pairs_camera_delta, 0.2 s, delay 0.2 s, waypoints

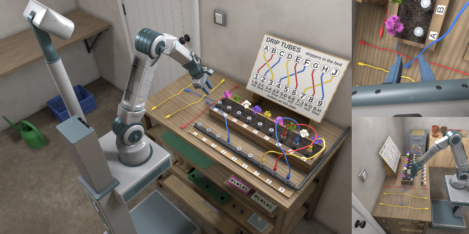R 176 -147 1589, 49 57 65, -41 82 -41, 30. Base. Camera 1149, -9 -73 -68

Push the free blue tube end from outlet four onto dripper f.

position x=-6 y=-14 z=+35 rotation rx=+0.6 ry=+7.8 rz=+15.9 grip=-1 | base forward=+0 left=+0 turn_left=+0.0
